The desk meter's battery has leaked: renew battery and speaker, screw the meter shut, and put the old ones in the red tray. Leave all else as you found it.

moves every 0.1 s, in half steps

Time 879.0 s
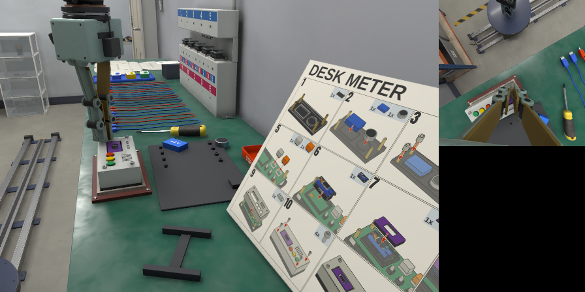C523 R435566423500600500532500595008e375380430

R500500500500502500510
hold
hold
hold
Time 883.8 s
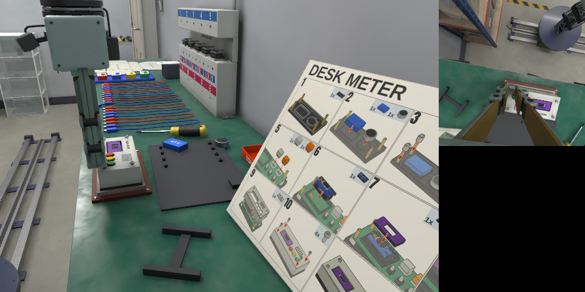C523 R444564388500600501466499594018e376385409

R500516500498514499500
R500516500
R500512500500500500482
hold
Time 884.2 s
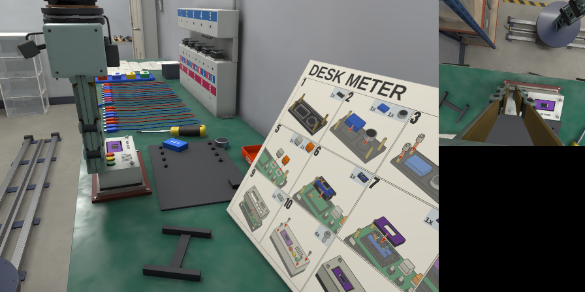C523 R444566388500600500469500595012e378386409

R500504500
hold
hold
hold
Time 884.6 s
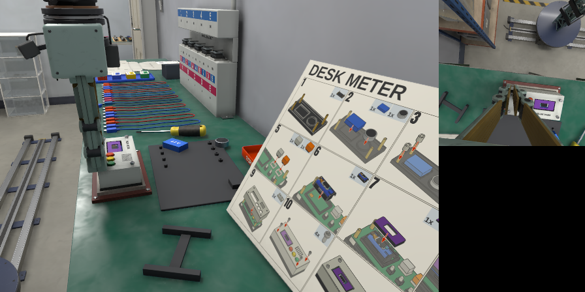C523 R444567388500600500469500595007e378386409

R502502496500466500500
R504502493500432500500
R505502491500420500500
R505502494498420499500
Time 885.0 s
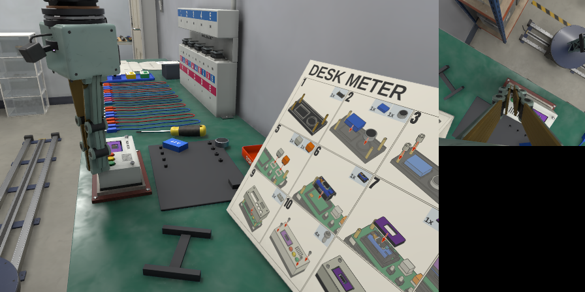C523 R445567387500600501429499570007e378387408

R505502494498422499500
R507502495498420499500
R509502496498418499500
R508502497498418499500
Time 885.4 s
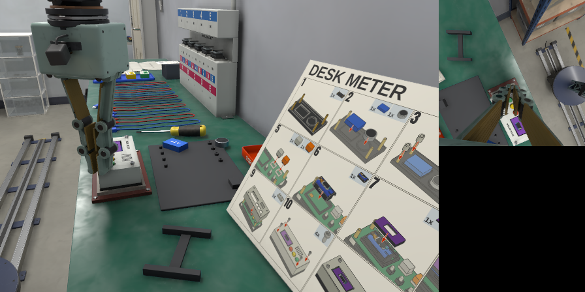C523 R446567386500600500401500516007e379387407

R510502498498418499500
R509502500498418499500
R508502502500418500500
R506502501501440498500
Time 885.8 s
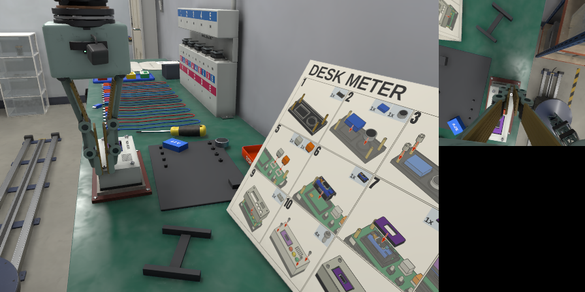C523 R448567386499600500409499458007e380388408

R502502501501474498500
hold
hold
R500502500500500500510
R500502500500500500507
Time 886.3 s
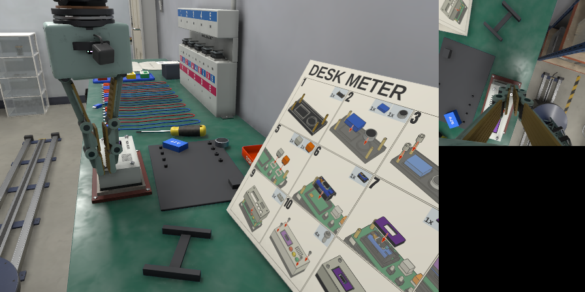C523 R448567386500600500412500453007e380388408

hold
hold
R500502500500508500500
R496502498500538500500
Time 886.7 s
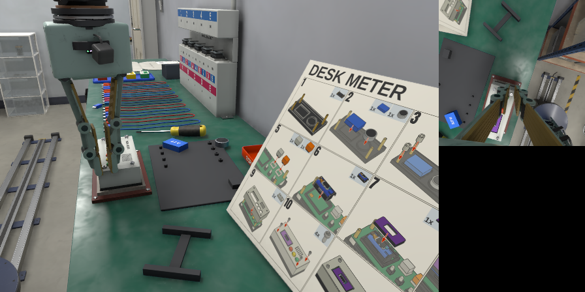C523 R448566386500600500411500455015e380388408

R493502496500566500500
R490500497500580500500
R491500500500582500500
R490500502500582500500
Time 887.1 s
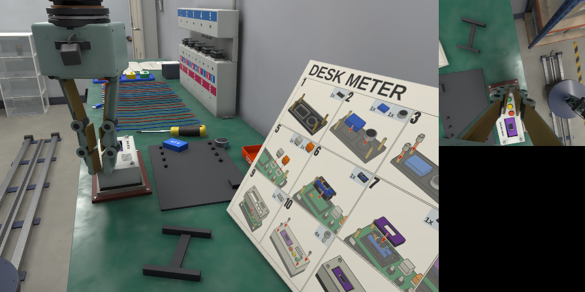C523 R447566386500600500400500509015e379387407

R492502503500580500500
R492502503500580500500
R493502505499578502500
R495502506499578502500
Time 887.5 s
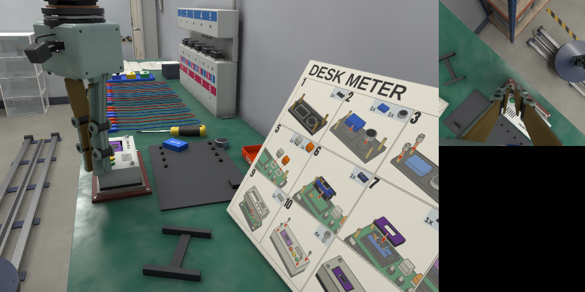C523 R445566386500600500424500565015e378387408

R496502507500578500500
R495502509500578500493
R496502507500554500500
R500502504500522500500
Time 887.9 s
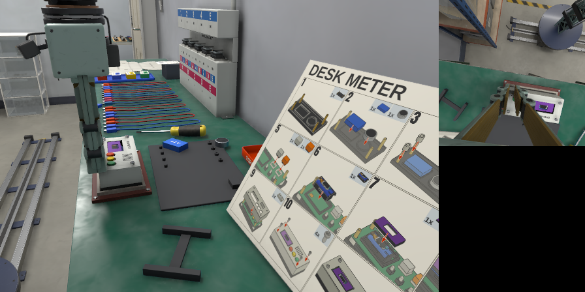C523 R444566388500600500467500594012e378386409

hold
R500500500500498500500
R502500496500474500500
R504500493500442500500
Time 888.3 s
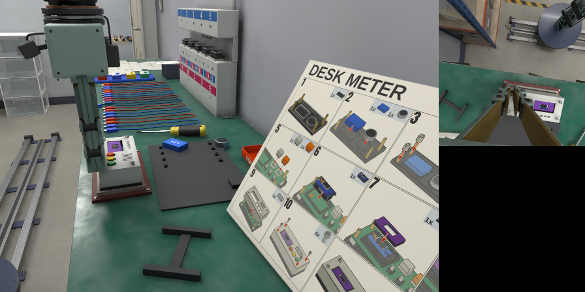C523 R444567388500600500461500592008e378386409

R505500494500426500500
R505500494500422500500
R505500494500422500500
R507500495498422499500
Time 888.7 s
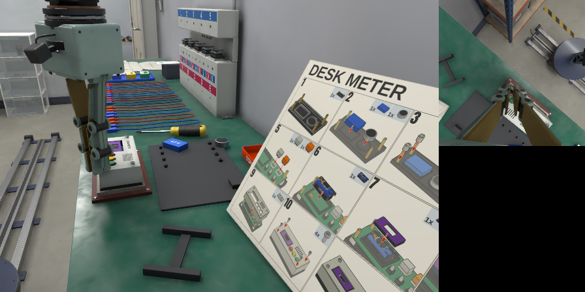C523 R445567386500600501417499556008e378387407

R508500497498420499500
R510500498498420499500
R509500500500420500500
R508500502500418500500
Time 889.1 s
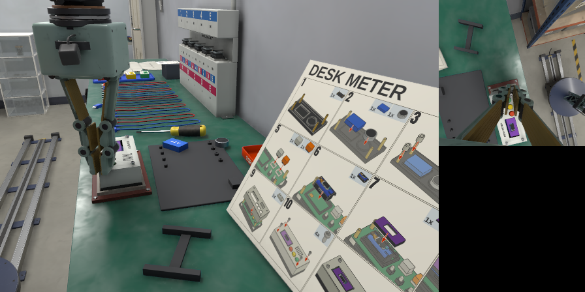C523 R447566386499600500400499498008e379388408

R508500502501420498500
R505500503501432498507
R504500502500464500500
hold
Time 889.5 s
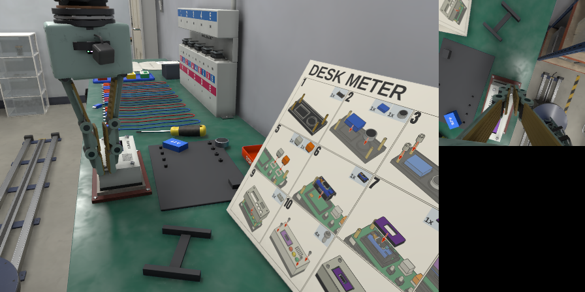C523 R448566386499600500412500452009e380388408

hold
R498502499501514498500
R494502499500546500500
R492500498500572500500
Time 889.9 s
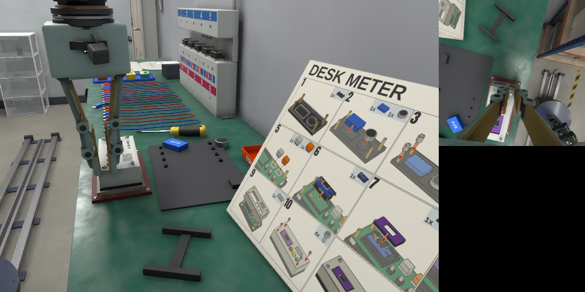C523 R448566386500600500406500466015e380388408

R492500498500580500500
R490500497500582500500
R491502500500582500500
R492502503500580500500
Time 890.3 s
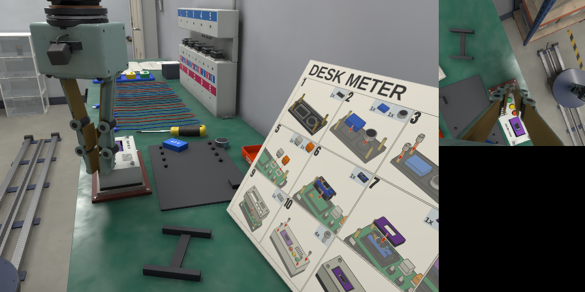C523 R446566386500600500404500528015e379387407

R493502505500578500500
R495502506499578502500
R495502506499578502500
R495502506500578500500
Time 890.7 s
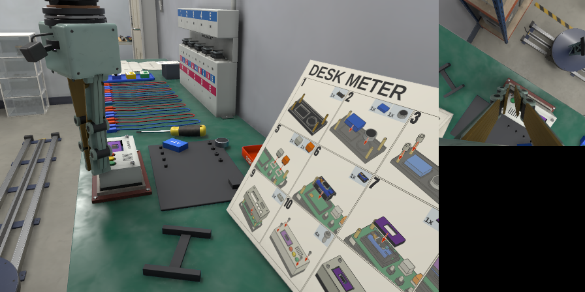C523 R444566387500600500437500577015e378386408

R496502507500574500493
R499502506500548500500
hold
hold
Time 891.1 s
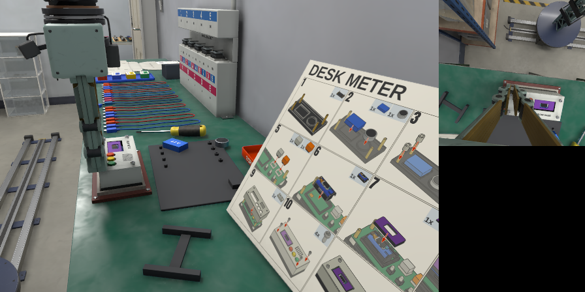C523 R444567388500600500469500595008e378386409

R500500500500496500500
R501500498500470500500
R503500495500438500497
R504500493500424500500
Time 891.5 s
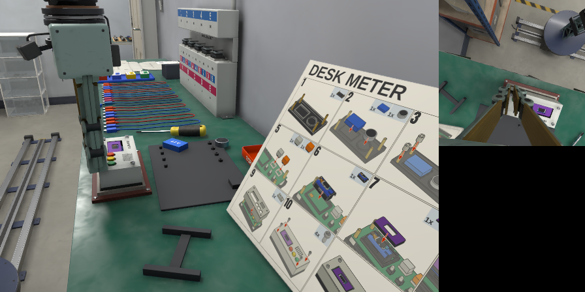C523 R444567387500600500447500585007e378386408

R505500494500422500500
R505500494500422500500
R507500495498420499500
R508500497498420499500
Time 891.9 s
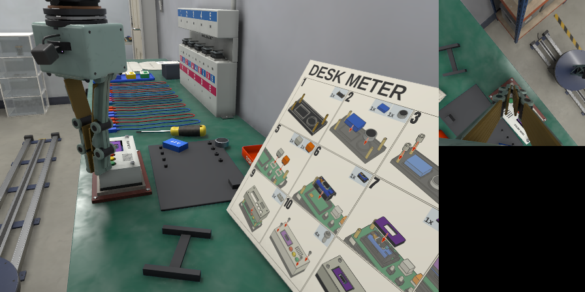C523 R445567386500600501408500540007e379387407

R510500498498420499500
R509500500500420500500
R508500502500418500500
R508500502500418500500
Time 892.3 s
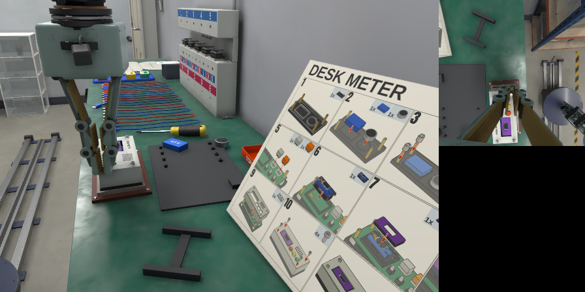C523 R448566386499600500402499479007e380388408

R505500503499438497507
R504500502499472497500
R500500500500494500500
R500502500
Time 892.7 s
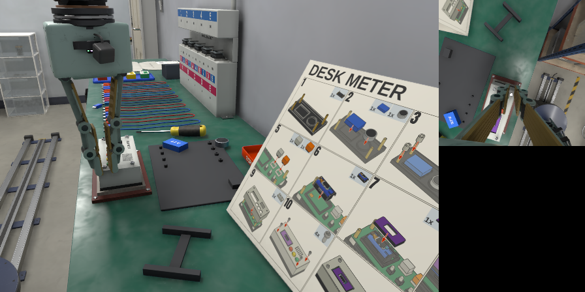C523 R448566386500600500412500452014e380388408

R498502499500520500500
R495500497500552500500
R492500498500576500500
R491500500500582500500
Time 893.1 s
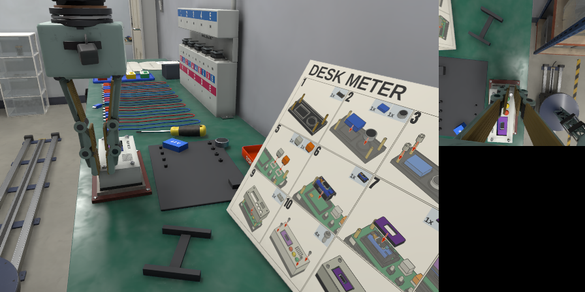C523 R447566386500600500401500484014e379388408

R491500500500582500500
R491500500500582500500
R492502503500580500500
R494502504500578500500
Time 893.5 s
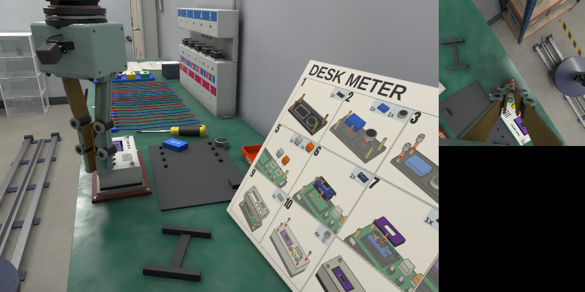C523 R445566386500600500411500545014e378387408

R493502505500578500500
R495502506500578500500
R495502509500578500500
R496502507500570500493
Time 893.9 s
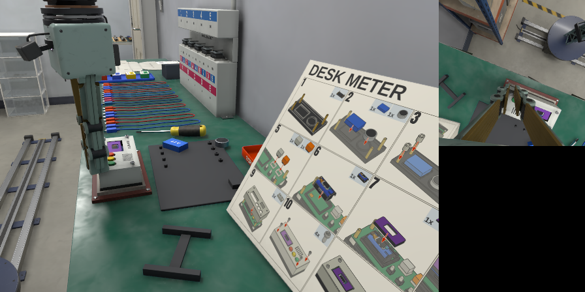C523 R444566387501600500452500588014e378386408

R498502504500540500500
hold
hold
R502502501502492501500
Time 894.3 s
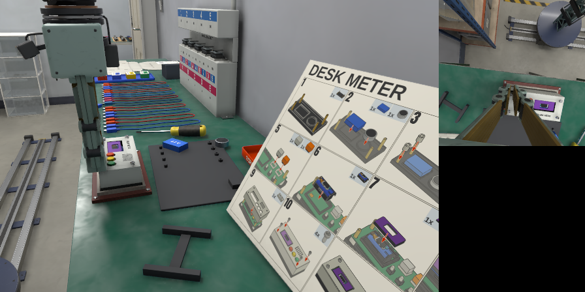C523 R444566388501600500468500595008e378386409

R502500496499464502500
R504502493499434502500
R505502494500422500500
R505502494500422500500
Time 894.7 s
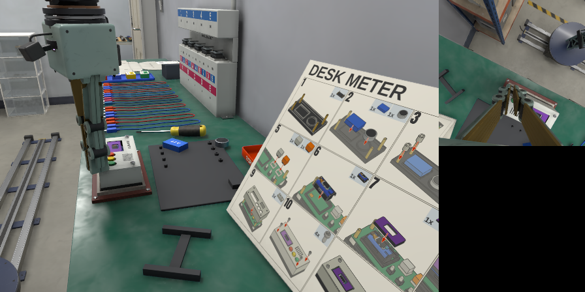C523 R444566387500600500433499574008e378387408

R507502495500422500500
R507502495498420499500
R508502497499420497500
R507502499498420499500
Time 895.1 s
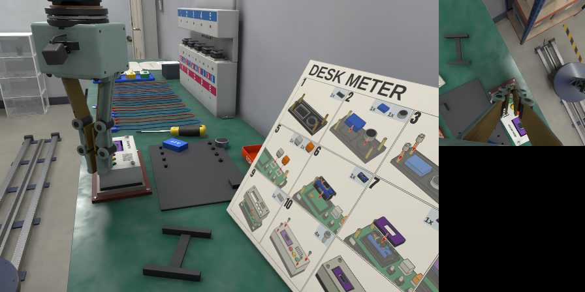C523 R446566386500600500403500522008e379387407

R509502500500418500500
R508502502500418500500
R507502504500420500500
R505502503498444499500
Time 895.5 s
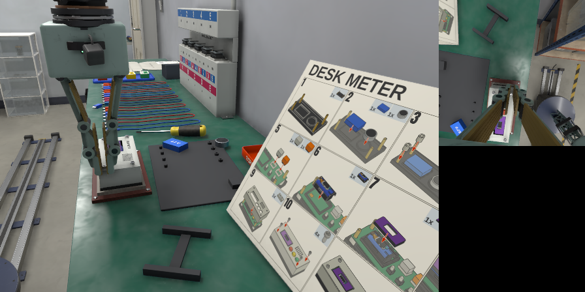C523 R448566386499600500408499462008e380388408

R502502501499476497500
R499502502501496498500
hold
R500500500500500500500
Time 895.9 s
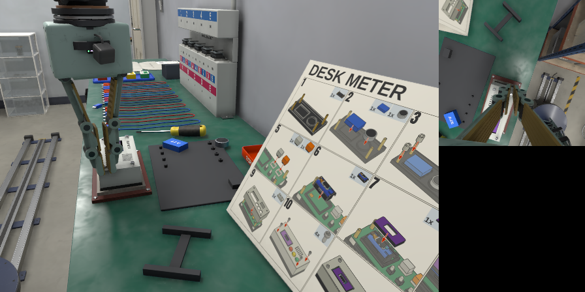C523 R448566386500600500412500452008e380388408

hold
hold
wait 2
R500500500500500500507
hold
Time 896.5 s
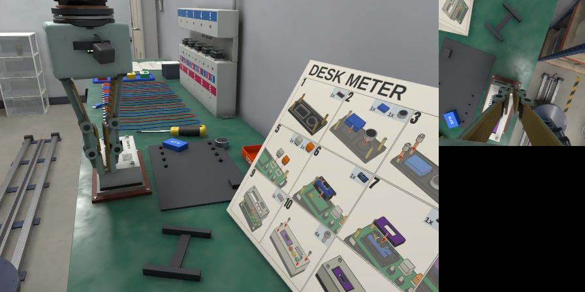C523 R448566386500600500412500452008e380388408

hold
hold
R498500499500518500500
R496500498500548500500
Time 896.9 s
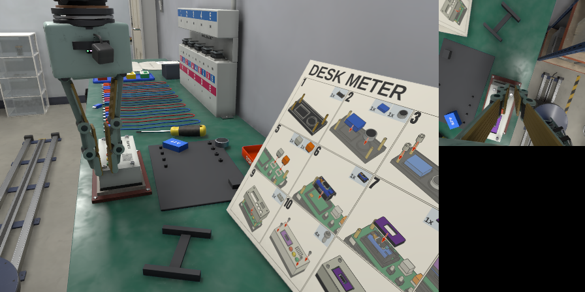C523 R448566386500600500410500457015e380388408

R492500498500568500500
R491500500500574500500
R491500500500578500500
R491500500500580500500
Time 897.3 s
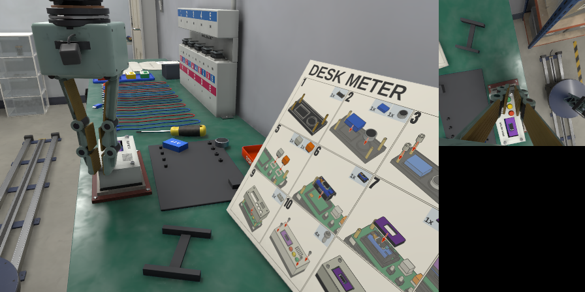C523 R446566386500600500401500510015e379387408

R492502503500580500500
R494502504500580500500
R493502505500578500500
R493502505500578500500
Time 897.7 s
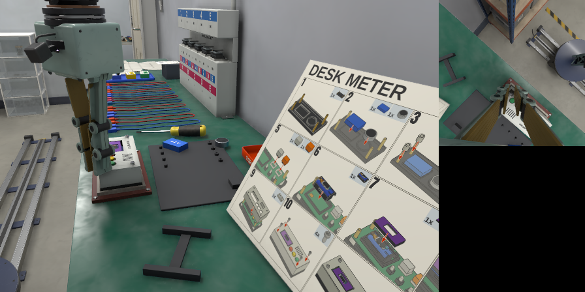C523 R445566386500600500425500566015e378386408

R494502508500578500500
R495502509502576501493
R499502506502550501500
R501502503500520500500
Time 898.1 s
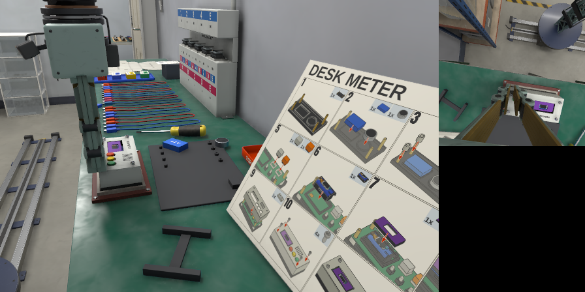C523 R444566388500600500467500594008e378386409

hold
R500500500500496500500
R502500496500470500497
R504500493500440500500
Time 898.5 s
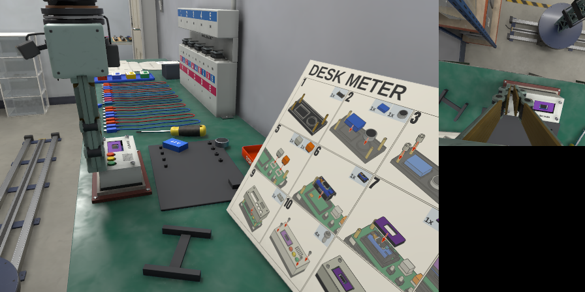C523 R444567388500600500460500592007e378386409

R504500493500426500500
R505500494500422500500
R507500495500422500500
R507500495498422499500
